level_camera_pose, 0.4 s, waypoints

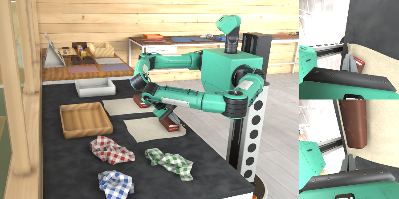R 87 583 1533, 62 76 21, -72 65 -24, 2. L 145 582 1354, 61 76 21, -72 65 -24, 2. Base. Camera 649, 1 33 94, 100 -2 0
R522646633562576521428565476002 L536646588561576521428565476002 B500500500

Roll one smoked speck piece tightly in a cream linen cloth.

R521648633567571523433571477000 L535647588567571523433570477000
